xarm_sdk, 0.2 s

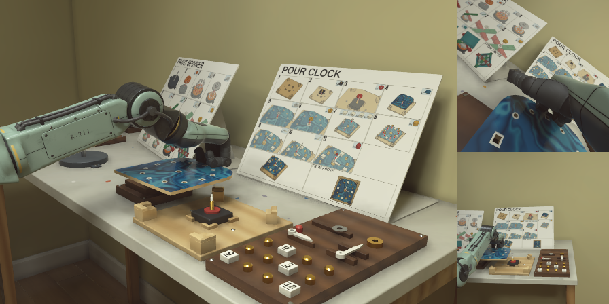R 657 269 862, 27 18 -95, 86 40 32, 0, tips 108 80 91, 27 50 75, 6 40 113, -13 45 70. Camera 397 -686 1164, 29 93 -24, 95 -30 0
arm.set_servo_cartesian([657.1, 268.5, 861.9, 161.5, -2.8, 115.6])
arm.set_gripper_position(0)
arm.move_thumb(107.8, 80.3, 90.9)
arm.move_index(27.3, 50.4, 75.1)
arm.move_middle(6.5, 40.3, 112.7)
arm.move_ring(-13.3, 45.1, 70.2)

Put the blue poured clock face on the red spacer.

arm.set_servo_cartesian([674.8, 223.7, 866.3, 161.2, -2.5, 114.4])
arm.move_thumb(108.0, 80.4, 91.0)
arm.move_index(27.4, 50.0, 76.5)
arm.move_middle(8.0, 38.3, 104.7)
arm.move_ring(-13.2, 45.1, 70.4)
